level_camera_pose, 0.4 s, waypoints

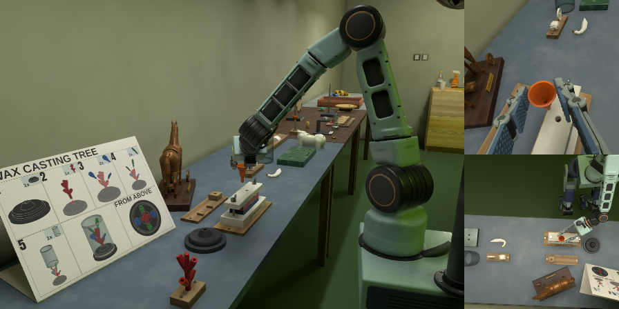R 31 374 1205, -10 57 82, 99 0 12, 42. Base. Camera 554, 0 27 96, 100 1 0
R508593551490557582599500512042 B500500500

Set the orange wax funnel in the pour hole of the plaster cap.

R510594548491558581599500512037
